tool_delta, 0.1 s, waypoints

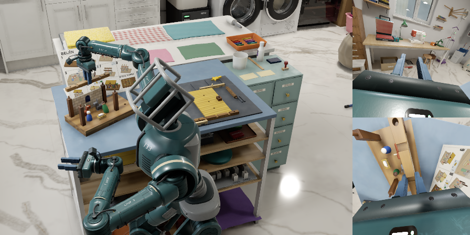R -457 1022 1888, 0 100 0, -68 0 73, 19. L -443 1039 1241, -100 0 7, 7 1 100, 30. Base. Camera 1225, 0 55 83, 100 0 0

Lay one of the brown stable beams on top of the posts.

R499500500500500500481 L501501499500500500500 B520502500
